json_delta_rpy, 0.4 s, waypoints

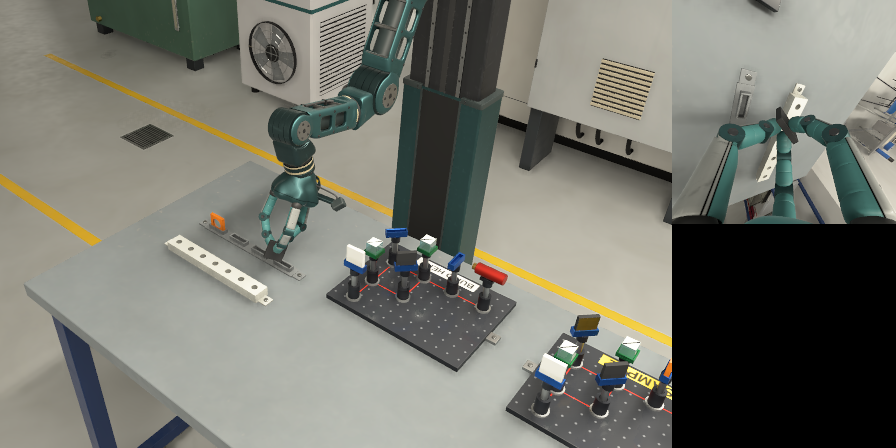R 545 20 939, 50 0 -87, 86 -15 49, 8, tips 0 -12 151, 13 7 153, -9 5 152. Base. Camera 1305 788 1768, -63 -51 -59, -64 77 2

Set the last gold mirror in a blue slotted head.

{"arm": {"position": {"x": -4.4, "y": -1.0, "z": 6.0}, "rotation": {"roll": -8.2, "pitch": -1.3, "yaw": 15.9}, "grip": 0.00, "thumb": {"thumb_x": 0.0, "thumb_y": 2.3, "thumb_z": -1.0}, "index": {"index_x": -8.2, "index_y": -4.6, "index_z": -3.8}, "middle": {"middle_x": 5.3, "middle_y": -3.0, "middle_z": -3.1}}, "base": {"forward": 0.3, "left": 0.0, "turn_left": 0.0}}
